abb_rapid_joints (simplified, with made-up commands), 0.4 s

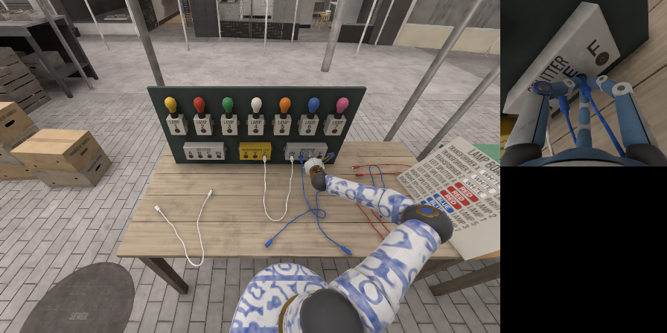R joints 62 83 66 103 10 -43 82, 726 -157 102, 91 -13 -40, -42 -29 -86, 10, tips 0 -13 145, 11 8 145, -9 8 146. Torso joints 569. Base. Head 0 46. Camera 18 151 775, 70 0 -72, 0 -100 0
MoveAbsJ [61.8,82.7,65.8,102.8,10.2,-42.9,81.9], v10, fine, tool0;
g_MoveTo 9.8;
Set_thumb [0.0,-13.0,144.6];
Set_index [11.1,7.8,145.1];
Set_middle [-9.5,7.7,145.9];
Set_torso [568.8];
Set_base [0.0,0.0,0.0];
Set_head [0.1,45.8];

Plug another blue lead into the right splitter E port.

MoveAbsJ [62.4,83.3,65.9,103.2,8.9,-43.1,82.3], v10, fine, tool0;
g_MoveTo 6.2;
Set_thumb [0.0,0.3,138.2];
Set_index [-5.7,-3.0,135.1];
Set_middle [8.4,-4.0,134.9];
Set_base [0.7,-0.1,0.0];
